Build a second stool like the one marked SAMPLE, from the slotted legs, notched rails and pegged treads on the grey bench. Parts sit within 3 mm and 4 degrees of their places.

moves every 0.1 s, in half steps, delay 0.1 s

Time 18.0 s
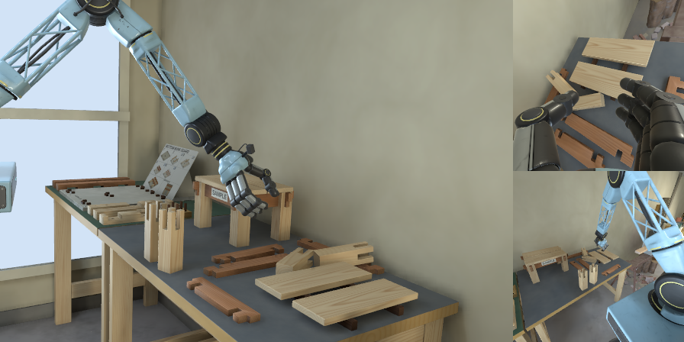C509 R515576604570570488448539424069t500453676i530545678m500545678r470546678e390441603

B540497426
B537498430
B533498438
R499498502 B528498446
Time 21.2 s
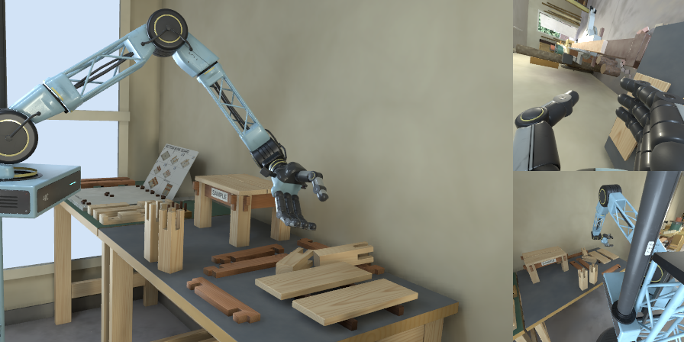C509 R543573572544542420460588524069t500453676i530545678m500545678r470546678e434460608

R508502553515538467500
R508504553515540467500
R508504553516538468500
R508506551516538468500
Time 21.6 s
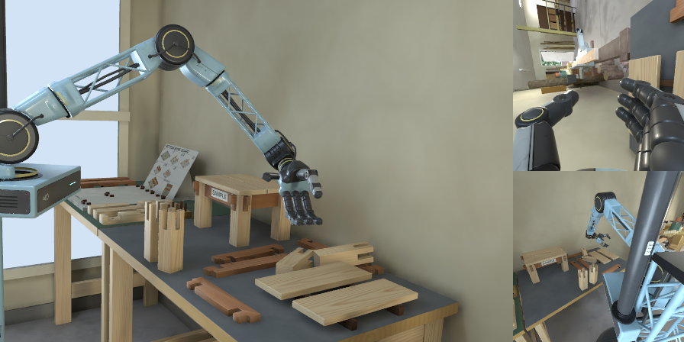C509 R544574584531542415489591541069t500453676i530545678m500545678r470546678e438469615

R507506548516538468500
R507506548516538468500
R509508549516538468500
R507508548516540468500
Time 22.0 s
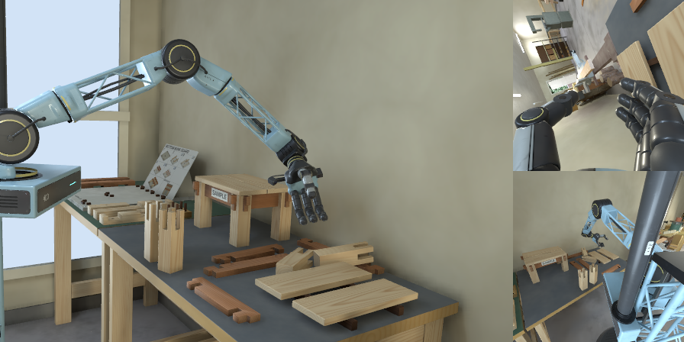C509 R545575594518547414521584550069t500453676i530545678m500545678r470546678e442479619

R505508547518540469500
R503510546518540469500
R503510546516538468500
R503512546515540470500
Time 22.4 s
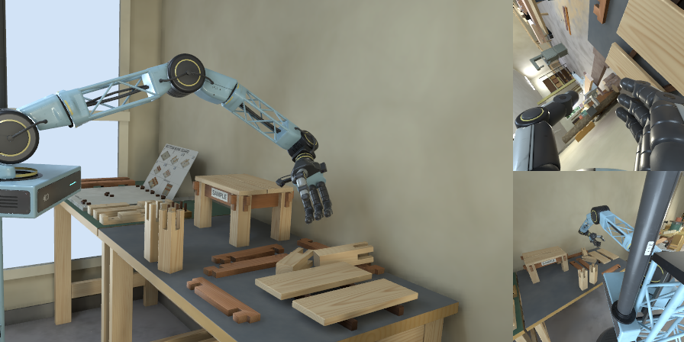C509 R546577603505555417553569549069t500453676i530545678m500545678r470546678e446489620

R503512543517540471500
R501514542517540471500
R499514541517540471500
R498518543517542471500
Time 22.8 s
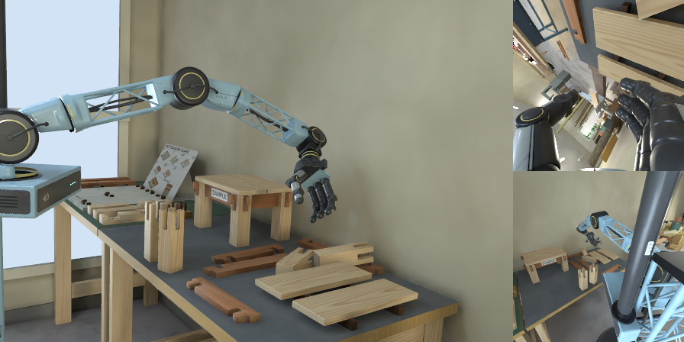C509 R546580614495565424580548535069t500453676i530545678m500545678r470546678e450500621

R499518541518542473500
R497520540518542473500
R495522541518542473500
R494524543518544473500
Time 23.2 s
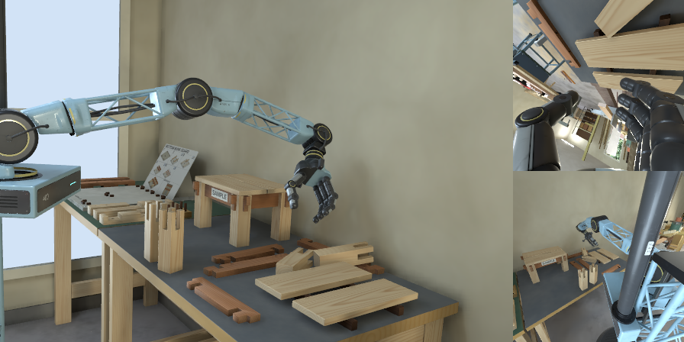C509 R545584623487575435595528514069t500453676i530545678m500545678r470546678e452506620

R492526542518544473500
R490532541519544476500
R490538541519544476500
R489546542519544476500
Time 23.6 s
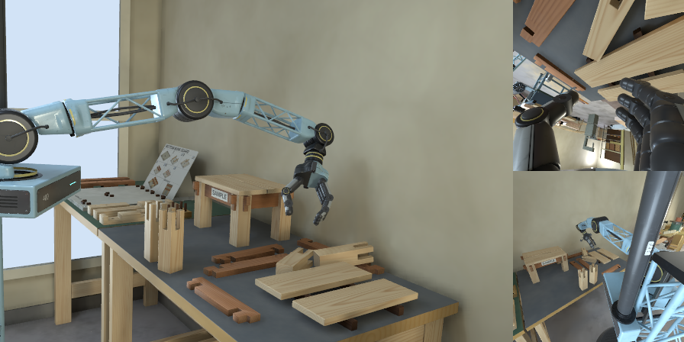C509 R543590631484583447599513489069t500453676i530545678m500545678r470546678e453507619

R488556540519542476500
R487564534517536482500
R490566524514528487500
R493558512508516493500
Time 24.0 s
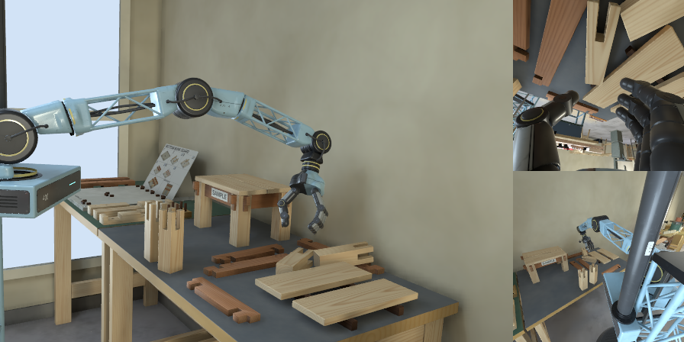C509 R541601639483591461593502464069t500453676i530545678m500545678r470546678e452505619

R497540505505506496500
R499518502
hold
hold
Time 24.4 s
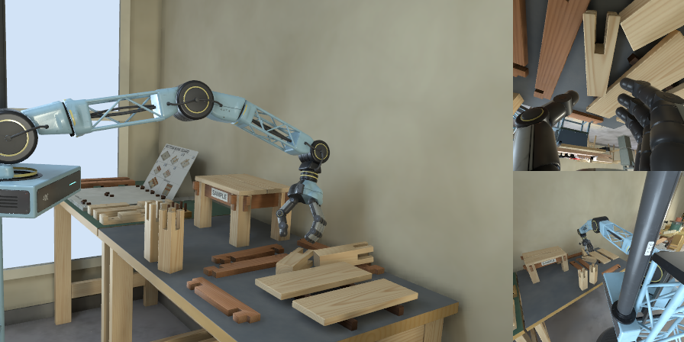C509 R541609640484592465591500459069t500453676i530545678m500545678r470546678e453507619

hold
R497510501
R496524500
R496550500500502500500
R498568499
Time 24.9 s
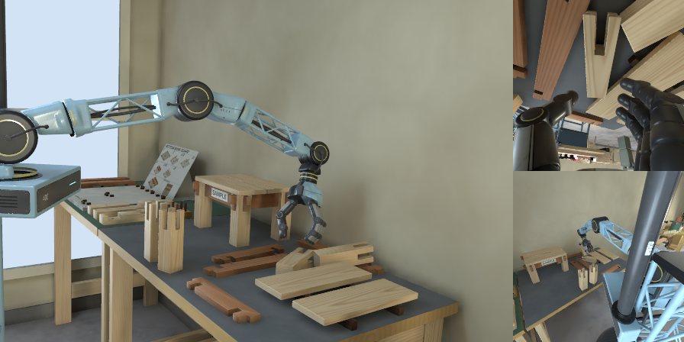C509 R540611640484592465591500459069t500453676i530545678m500545678r470546678e453508619

R500580500
R500576500
R498566499
R500550500
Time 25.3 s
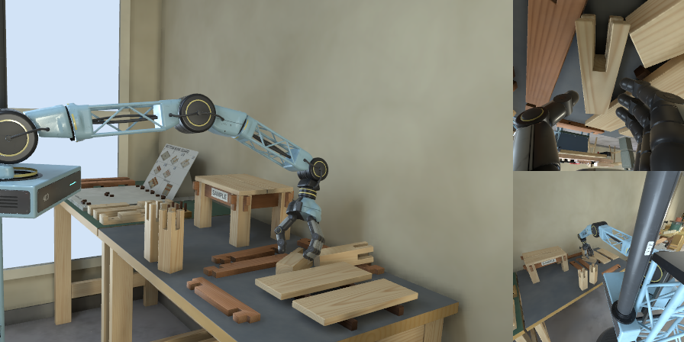C509 R540625640483592465591501458069t500453676i530545678m500545678r470546678e455518619

R500534500
R500520500
hold
hold
